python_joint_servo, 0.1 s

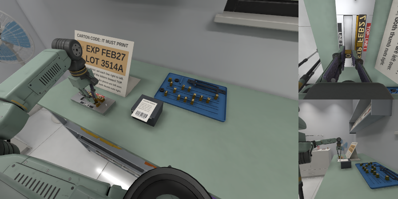R joints -103 102 83 92 78 97 106, 524 447 890, 0 0 -100, 100 -10 0, 17. Torso joints 589. Base. Head 21 46. Camera 231 28 1319, 64 24 -73, 35 -94 0
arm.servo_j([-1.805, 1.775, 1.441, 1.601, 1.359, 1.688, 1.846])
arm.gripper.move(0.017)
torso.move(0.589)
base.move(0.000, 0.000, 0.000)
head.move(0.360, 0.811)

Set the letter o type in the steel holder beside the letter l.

arm.servo_j([-1.810, 1.764, 1.450, 1.612, 1.369, 1.678, 1.843])
arm.gripper.move(0.012)
